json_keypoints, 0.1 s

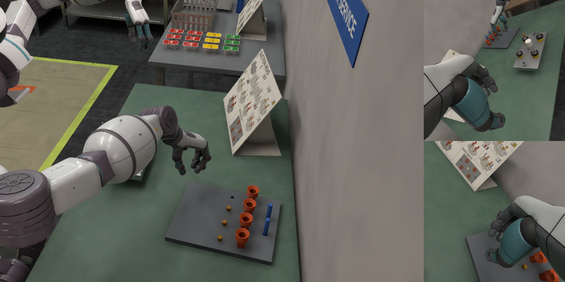R 751 49 130, 0 -1 -100, 80 60 -1, 25, tips 22 35 153, 34 80 154, 9 81 155. L 452 578 304, 0 0 -100, -71 71 0, 50, tips 21 -23 153, 30 -93 155, 6 -94 154. Base. Camera 888 -952 981, -6 81 -59, 99 12 6
{"right": {"points": [751.6, 50.6, 250.0, 733.1, 35.9, 130.3, 769.0, 62.7, 129.8], "thumb": [21.6, 35.3, 153.4], "index": [33.9, 80.2, 154.5], "middle": [8.9, 80.7, 154.6]}, "left": {"points": [452.0, 578.1, 423.7, 427.7, 603.1, 303.6, 477.1, 553.7, 303.7], "thumb": [21.3, -23.0, 153.2], "index": [29.7, -92.8, 154.6], "middle": [6.0, -93.6, 154.3]}, "base": [0.0, 0.0, 0.000]}

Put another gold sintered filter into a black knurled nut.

{"right": {"points": [803.2, 27.6, 235.2, 788.2, 11.5, 115.1, 819.4, 43.6, 115.2], "thumb": [21.7, 35.1, 153.4], "index": [33.9, 80.0, 154.4], "middle": [8.9, 80.6, 154.7]}, "left": {"points": [452.1, 578.1, 423.0, 427.9, 602.8, 303.0, 476.9, 553.7, 303.0], "thumb": [21.3, -23.1, 153.2], "index": [29.7, -92.8, 154.7]}, "base": [0.2, -0.1, 0.000]}
